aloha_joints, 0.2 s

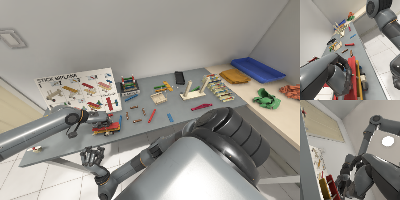R joints 22 -4 -83 45 -103 -112 80, 409 66 74, 78 -58 22, 12 49 86, 15, tips 17 24 107, 26 68 109, 6 44 75, -13 40 66. L joints 75 51 -86 108 102 -39 -35, 482 -17 73, 0 -1 -100, 10 99 -1, 0, tips 16 -41 105, 24 -48 106, 6 -45 63, -14 -43 57. Torso joints 637. Base. Camera 108 -48 609, 52 -41 -75, -62 -78 0
[1.308, 0.886, -1.509, 1.892, 1.789, -0.686, -0.603, 0.00, 0.016, -0.041, 0.105, 0.024, -0.048, 0.106, 0.006, -0.045, 0.063, -0.014, -0.043, 0.057, 0.389, -0.070, -1.453, 0.793, -1.795, -1.962, 1.401, 0.16, 0.017, 0.024, 0.107, 0.026, 0.068, 0.109, 0.006, 0.044, 0.075, -0.013, 0.040, 0.066, 0.637, 0.000, 0.000, 0.000]

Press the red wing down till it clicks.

[1.325, 0.885, -1.536, 1.890, 1.806, -0.675, -0.613, 0.00, 0.020, -0.055, 0.099, 0.023, -0.035, 0.098, 0.006, -0.045, 0.064, -0.013, -0.043, 0.056, 0.391, -0.065, -1.452, 0.803, -1.794, -1.958, 1.395, 0.16, 0.017, 0.024, 0.107, 0.026, 0.068, 0.109, 0.006, 0.044, 0.074, -0.013, 0.040, 0.067, 0.635, 0.000, 0.000, 0.000]
